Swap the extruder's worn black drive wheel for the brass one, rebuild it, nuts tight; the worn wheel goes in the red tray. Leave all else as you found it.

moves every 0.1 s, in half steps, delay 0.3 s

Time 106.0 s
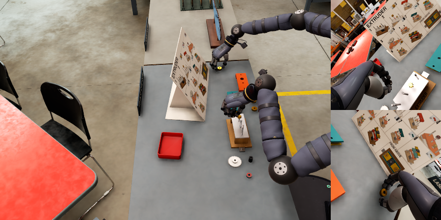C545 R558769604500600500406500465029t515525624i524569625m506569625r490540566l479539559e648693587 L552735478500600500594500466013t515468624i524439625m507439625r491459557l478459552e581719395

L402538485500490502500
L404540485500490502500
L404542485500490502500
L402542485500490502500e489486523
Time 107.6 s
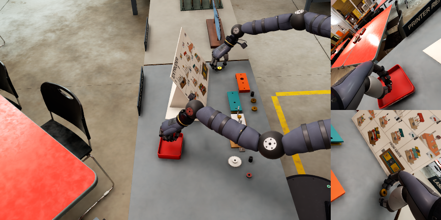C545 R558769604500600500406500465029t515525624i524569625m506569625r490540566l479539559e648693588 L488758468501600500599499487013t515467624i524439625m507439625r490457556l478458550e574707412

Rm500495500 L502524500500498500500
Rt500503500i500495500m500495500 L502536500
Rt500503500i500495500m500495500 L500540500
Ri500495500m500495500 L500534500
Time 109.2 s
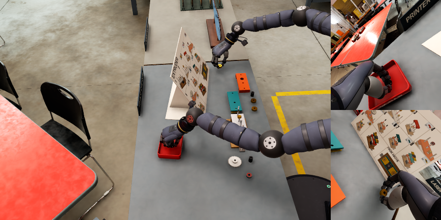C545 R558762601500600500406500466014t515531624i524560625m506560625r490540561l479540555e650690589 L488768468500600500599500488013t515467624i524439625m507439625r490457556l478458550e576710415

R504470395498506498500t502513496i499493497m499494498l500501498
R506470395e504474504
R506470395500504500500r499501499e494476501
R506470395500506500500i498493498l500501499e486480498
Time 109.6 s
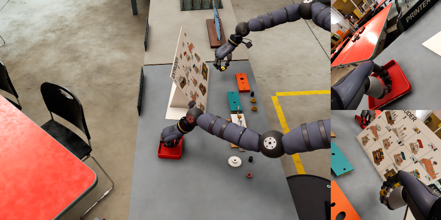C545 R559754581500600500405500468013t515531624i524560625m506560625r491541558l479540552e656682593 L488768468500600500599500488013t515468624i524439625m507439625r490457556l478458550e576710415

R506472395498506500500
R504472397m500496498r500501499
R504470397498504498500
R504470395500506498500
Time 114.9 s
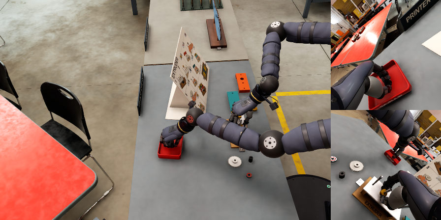C545 R564755479499600497401498483014t515531624i524560625m506560625r490543556l478542551e613692562 L488768468500600500599500488013t514468624i523439625m506440625r490457556l478458550e576710416

R500458500t500496500i500504500m500504500 L504454498t500504500i500496500m500496500
R500442500t500488500i500513500m500514500r500498503l500498504e494462505 L517444490500504500500t501506500i500494500m500494500r500502504l500502504
R502436504t500481500i500520500m500520500l500499503e494454505 L538446480500506500500m500495500r500501504l500501503
R504436520504502498500t500483500i500519500m500519500r500498507l501498506 L560462465500510500500r500502507l501502506e510522408
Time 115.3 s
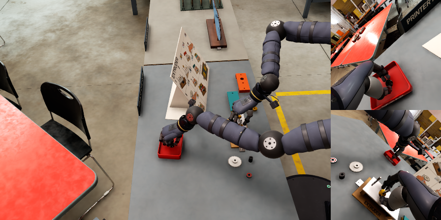C545 R564752480499600497401498483019t515528624i523563625m506563625r490543556l478542551e613691562 L488764468500600500599500488019t514471625i524437625m506437625r490457556l478458550e576710415

R509444543508504497500r500500504l500499503 L579480455500512500500r500500504l500501503e520526395
R517464575506504497500r500500503 L589488450500514498500r500500504
R521484598502504500500r500500502l500500502 L591488451500514498500r500500502l500500502
R525496610500506500500 L591488453500514498500r500500502
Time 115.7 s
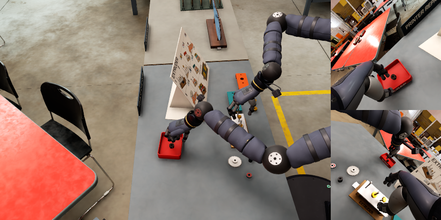C545 R565738483500600499401499484058t515510624i524583625m506584625r490541561l479540555e613682564 L498754462499600500598501482030t515476625i524431625m506431625r490459562l478460555e576712401

R525502610500506500500r500500502e590492570 L589488454500514498500t500499500
R524512606500506500500r500500502l501500502e594494562 L589490450500514498500r500501501l501500502
R522522604500506500500e594500552 L589490448500514498500r500501501
R522532602500506498500r500499501e594506544 L589488450500514498500r500501501
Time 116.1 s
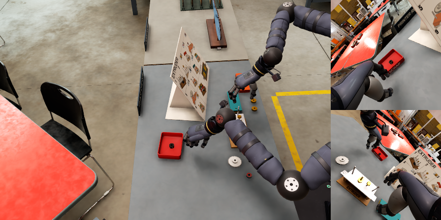C545 R570735504500600500401500488063t515508624i524586625m506586625r490541564l478539558e626678578 L518751452499600500596501472030t515476625i524431625m506431625r490459565l478461558e584716379

R522538602500506500500e590506534 L587488452500514498500
R524542602500506500500e586502527 L587488454500514498500
R523542600 L587488452502514498500
R521540598500504500500 L587490450502512498500
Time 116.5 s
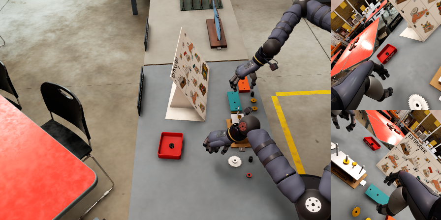C545 R574740527500600500400500493063t515508624i524586625m506586625r490540566l479539560e647678590 L537749440499600500593501462029t515475625i524431625m506431625r490460566l479461559e593715361

R521540598502506500500 L581490455500512498500
R521540600502506500500 L564492465500510498500
R521538596500506500500 L544494477500508498500
R517532577 L523498489
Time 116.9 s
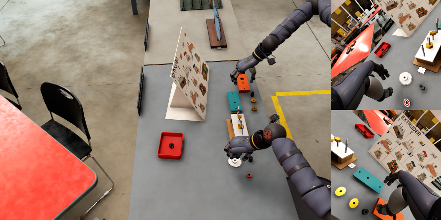C545 R579750549500600500400500496063t515508624i524586625m506586625r490540566l479539560e665678595 L556746430499600500589501454029t515475625i524431625m506431625r490460566l479461560e604708344

R510522553500504500500
R503512526 L498500498
hold
R500498500
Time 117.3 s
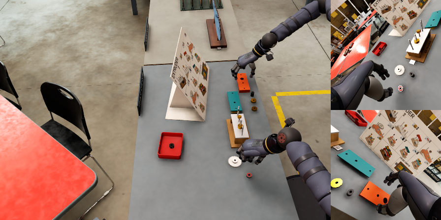C545 R583757567500600500400500500063t515508624i524586625m506586625r490540566l479539560e676678596 L564745426500600500586500449029t515475625i524431625m506431625r490460566l479461560e611700336

hold
hold
Lt500504501i500494502m500503498
Lt500515502i498482503m499516486
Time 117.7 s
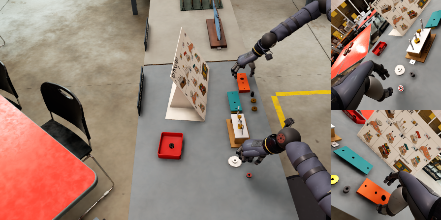C545 R584758569500600500400500501063t515508624i524586625m506586625r490540566l479539560e677678596 L564745426500600500586500449029t515475625i524431625m506431625r490460566l479461560e611700336

Lt500527501i496471501m499524469
Lt500531498i495471497m500521460
Lt500522496i493482495m501507469
Lm501500482
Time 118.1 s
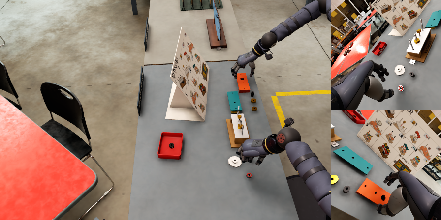C545 R584758569500600500400500501063t515508624i524586625m506586625r490540566l479539560e677678596 L564745426500600500586500449039t515484626i523418628m505442616r490460566l479461560e611700336

Lm501500492
Lm500501496
Lt500501500
Lm500500499
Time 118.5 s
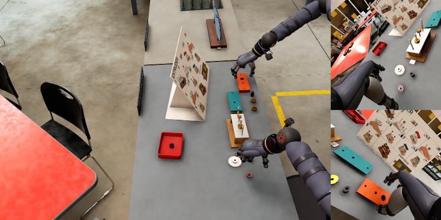C545 R584758569500600500400500501063t515508624i524586625m506586625r490540566l479539560e677678596 L564745426500600500586500449069t515511623i515398625m506455577r490460566l479461560e611700336

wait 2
R500526498
R500550498
R500546500
R498526500
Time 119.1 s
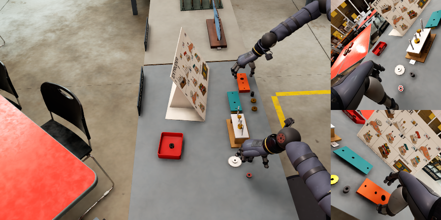C545 R584758569500600500400500501063t515508624i524586625m506586625r490540566l479539560e677678596 L564745426500600500586500449070t515512623i515399625m506456575r490460566l479461560e611700336

R500512500
hold
hold
hold
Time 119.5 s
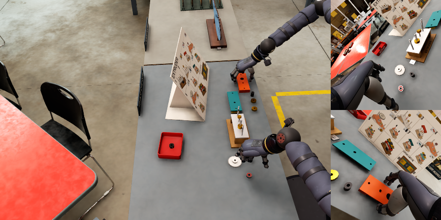C545 R583767569500600500400500501063t515508624i524586625m506586625r490540566l479539560e674681595 L564745426500600500586500449070t515512623i515399625m506456575r490460566l479461560e611700336

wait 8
Rt500507500i500495500m500495500 Lt500490501i500505500
R498500500 L500502500500498500500t500484501i500511500
Ri500495500m500495500e494494501 Lt500485499
Rt500504500i500495500m500495500 L500502500500500500500t500489494i500505498
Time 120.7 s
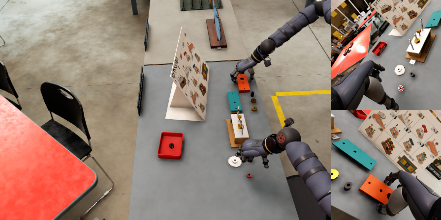C545 R584767569500600500400500501063t515508624i524586625m506586625r490540566l479539560e674681595 L564745426500600500586500449069t515512623i515399625m506456575r490460566l479461560e611700336

Rt500499500i500495500 Lt501488486i500508488
Rt501506500i500497500m500498500 Lt501490484i501512482
Rt502522497i499492499m500492498r500501498l500500498 Lt501490488i501510484
Rt503537491i499485497m499486496r500500497 Lt501488494i501509492
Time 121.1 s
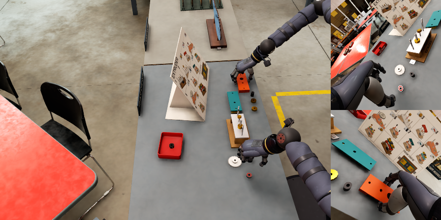C545 R583767569500600500400500500052t515513624i524580625m506580625r490540566l479539560e673680595 L564745426500600500587500450044t515493621i515411625m506456575r490460566l479461560e611700336

Rt503540488i498481496m499482495l501500497 L500502500t500493499i500504499
R500498500t503540487i498478495m499480494r500500497 Lt500496499i501506499m500500498r500500499l500500499
R500488500r500500497l501500498 Lt500502500i500503500m500500499r499500500l500501500
R500474496r500500497l500500498 Lt501500500i500504500r500500501
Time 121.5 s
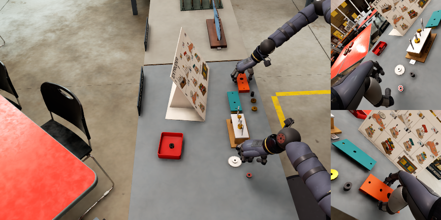C545 R583767569500600500400500501048t515516624i524579625m506579625r490540564l479539558e673680595 L564745426500600500587500450022t517478606i516426607m506456575r490460566l479461560e611700336

R496452480r500500497l500500498 L502502500t500499500m500500501r500500501l500500501
R492436461 Li501503499
R486436433r500501497l500501498 Lt501489497i502511496m500500498r500500498l500499498
R480444414 Lt500498499i500503499m501500500r500500499l500500499
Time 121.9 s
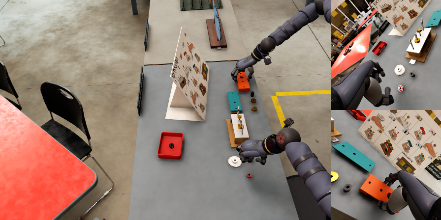C545 R583763569500600500400500501048t515516624i523579625m506579625r491540560l479540555e674680596 L564746426500600500587500450019t517477606i517430608m506456573r490460566l479461560e611700336

R477450406 L498502498t501492498i501506498m500500498r500499498l500500498
R477450404r499501499l500501498e433492492 Lt500504502i499494503m500500502r500500501l500500501
R479450404
R479450404
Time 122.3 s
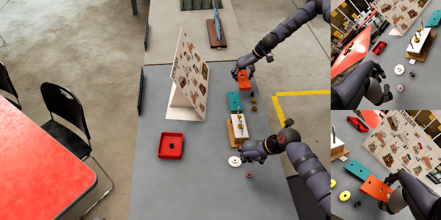C545 R580750553500600500400500501048t515516624i523579625m506579625r491541558l479540553e671678595 L564746426500600500587500450010t517471605i518437606m507456573r490460565l478461559e611701336

R479454404r500501499 L502502500
R479458402 Li500499500
R478470398e405494460
R476482396e400492449
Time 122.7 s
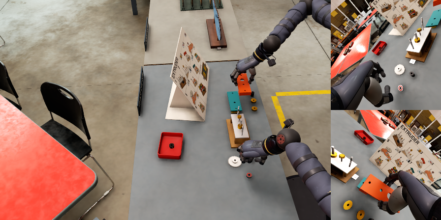C545 R575739532500600500400500501048t515516624i523579625m506579625r490542557l478541551e655677593 L564746426500600500587500450015t517474606i517432608m506456575r490460566l478461559e611700336

R474494394 Le498494498
R476502394500498500500
R476506396
R479508400
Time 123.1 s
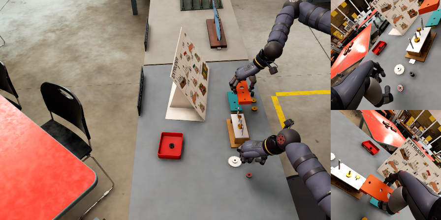C545 R570734510500600500400500501048t515516624i523579625m506579625r490542556l478541551e634676584 L564746426500600500587500450016t517474607i517431608m506456575r490460566l478461559e611701336

R483506419
R490504445
R495502474 L500500502
R499500494
